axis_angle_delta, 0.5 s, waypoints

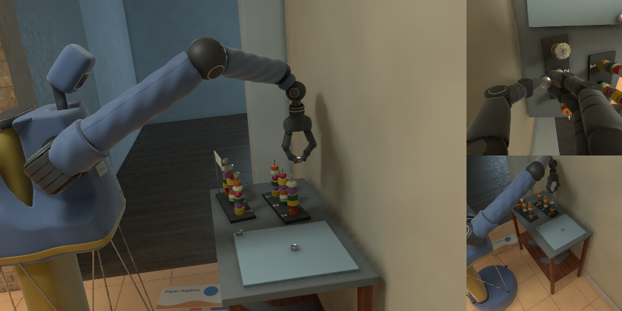R 896 66 235, 1 -1 -100, -100 7 -1, 13, tips 0 -18 175, 15 18 177, -15 17 177. Base. Camera 556 -1370 736, 5 95 -31, 99 -8 -9

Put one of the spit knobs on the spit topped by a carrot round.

position: -5.4 10.4 0.3; rotation: -0.01 0.00 1.00 13.6; gripper: 0.0; thumb: 0.0 1.1 -0.4; index: 0.0 -0.9 -0.3; middle: 0.0 -0.8 -0.3
base: 0.0 0.0 0.0
